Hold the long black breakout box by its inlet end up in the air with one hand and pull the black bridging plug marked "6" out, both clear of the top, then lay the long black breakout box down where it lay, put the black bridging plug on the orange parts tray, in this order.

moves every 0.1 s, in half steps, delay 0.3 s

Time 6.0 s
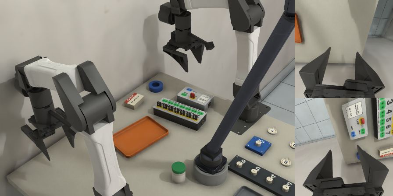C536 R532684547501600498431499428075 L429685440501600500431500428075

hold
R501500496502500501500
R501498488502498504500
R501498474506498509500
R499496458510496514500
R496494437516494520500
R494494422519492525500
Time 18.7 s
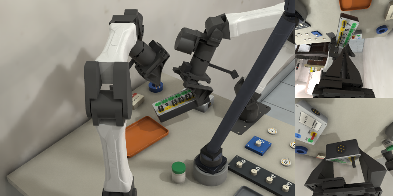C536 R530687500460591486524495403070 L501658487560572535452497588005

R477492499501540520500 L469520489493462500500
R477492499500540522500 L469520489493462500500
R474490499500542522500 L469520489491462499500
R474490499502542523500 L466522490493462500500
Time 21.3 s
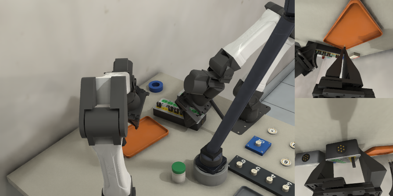C536 R527710500450581530445497417075 L484692480526579556406508532005

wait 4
R498504499
R498494499
R498478499
R497460498499500502500 L498508499
R494442498 L497516501
R496430499 L498524503
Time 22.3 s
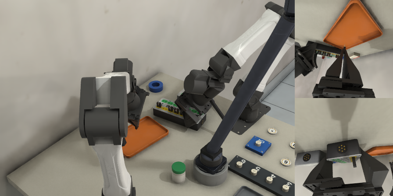C536 R528709500451582530445498417075 L484692480526579556406508532005

R499424504 L497534505
R503422514 L497542505501498498500
R503428538 L498544503
R503438564 L499538502
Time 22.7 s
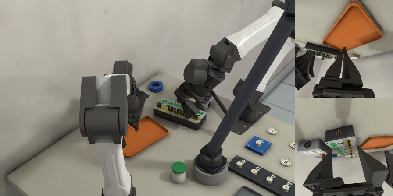C536 R527695501450581530445496417075 L483697481526579555406509532005

R504454584 L501528503
R507468591 L502520501
R508480585500500500500 L500514500
R507486572
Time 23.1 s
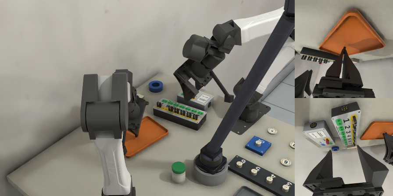C536 R527685512450581530445496417075 L483703481526579556405509531005

R506488552
R502490533
R499494516
hold
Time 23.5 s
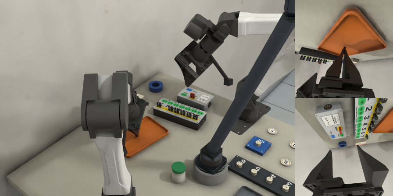C536 R529683526451582530444497417075 L483703482526578558405508531005

R496496502
hold
L500514493496500499535
hold
hold
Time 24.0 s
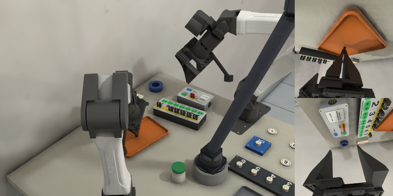C536 R529682528451582530444497417075 L483703482526578558405508531005

hold
hold
hold
hold
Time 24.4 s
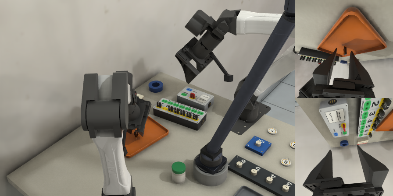C536 R529682528451582530444497417075 L483703482526578557405508531040

hold
L500510493
L500504493
L500496493
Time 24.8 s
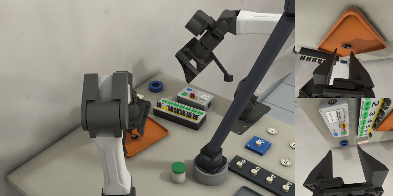C536 R529682528451582530444497417075 L483703482526578557405508531040

L501476496
L500450500
L496428502
L494418498
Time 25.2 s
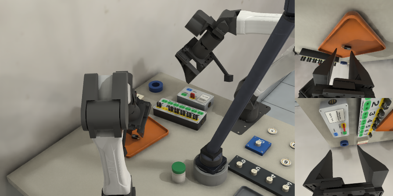C536 R529682528451582530444497417075 L483703481526579555405509531040

L478420483
L458426465
L441442451
L433458449
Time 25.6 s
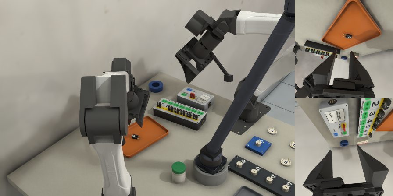C536 R529682528451582530444497417075 L480687479526579556405509531040

L436470452
L446472462
L462478475
L477484485
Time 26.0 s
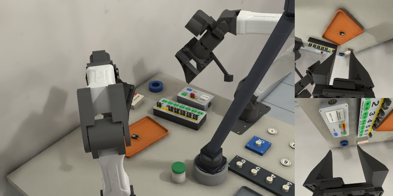C536 R529682528451582530444497417075 L469680471526579555405509531040

L488490492
hold
L498494499
hold
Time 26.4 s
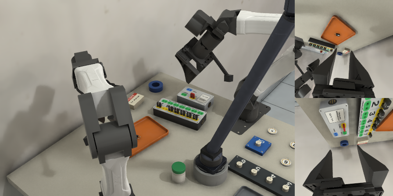C536 R529682528451582530444497417075 L463678467526579555405509531040

hold
hold
hold
hold
